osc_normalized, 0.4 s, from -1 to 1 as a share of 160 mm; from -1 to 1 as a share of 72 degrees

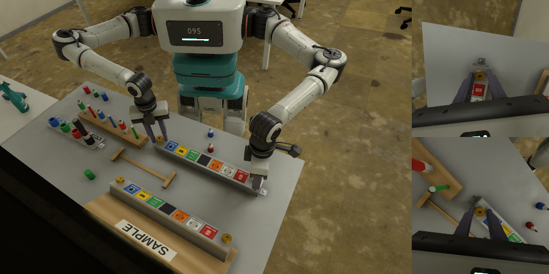R 421 -112 66, 1 0 -100, -32 95 0, 36. L 546 270 66, 0 0 -100, 100 -2 0, 36. Base. Camera 949 248 771, -61 -20 -77, -20 97 -9

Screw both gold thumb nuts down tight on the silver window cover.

[0.000, 0.001, -0.004, -0.004, 0.000, 0.441, 0.99, 0.000, 0.000, 0.002, 0.001, -0.002, 0.443, 1.00, 0.000, 0.000, 0.000]
